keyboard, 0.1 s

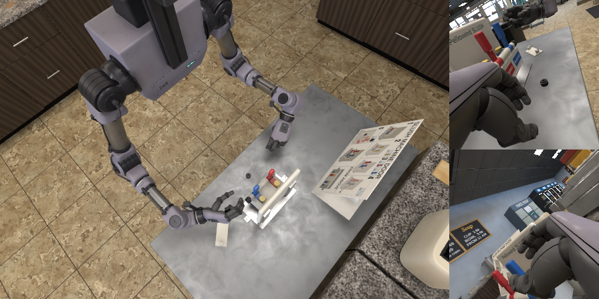R -29 967 241, 70 0 72, 69 -28 -67, 34, tips 15 22 124, 23 71 125, 5 71 125, -11 40 66, -27 38 59. L 131 1079 521, -28 95 -12, 26 19 95, 30, tips 15 -24 125, 22 -69 125, 5 -69 125, -11 -40 66, -27 -37 60. Base. Camera 2010, -7 91 42, 100 7 0

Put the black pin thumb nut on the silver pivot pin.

L> a2 f1 w2 k3 e3 l5
